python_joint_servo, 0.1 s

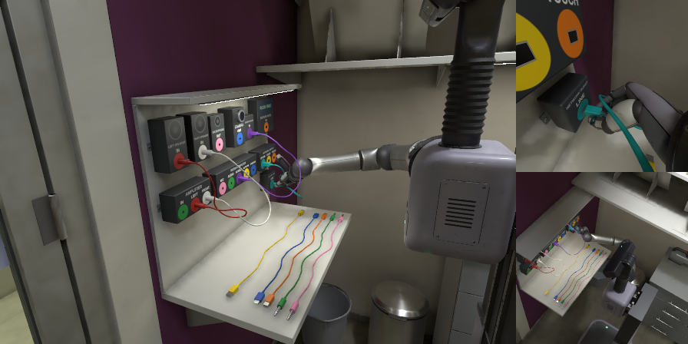R joints 55 68 115 89 22 67 -32, 599 -440 105, 75 -1 -66, -7 -100 -7, 7, tips 13 26 104, 13 54 105, 6 36 62, -8 34 55. Torso joints 803. Base. Camera 143 675 534, 42 -86 -30, -90 -43 -4
arm.servo_j([0.965, 1.186, 2.013, 1.559, 0.383, 1.163, -0.556])
arm.gripper.move(0.007)
arm.move_thumb(0.013, 0.026, 0.104)
arm.move_index(0.013, 0.054, 0.105)
arm.move_middle(0.006, 0.036, 0.062)
arm.move_ring(-0.008, 0.034, 0.055)
torso.move(0.803)
base.move(0.000, 0.000, 0.000)

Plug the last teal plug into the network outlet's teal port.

arm.servo_j([0.946, 1.226, 2.007, 1.616, 0.381, 1.173, -0.524])
arm.gripper.move(0.000)
arm.move_thumb(0.015, 0.046, 0.097)
arm.move_index(0.016, 0.036, 0.098)
arm.move_middle(0.006, 0.036, 0.059)
arm.move_ring(-0.008, 0.034, 0.053)
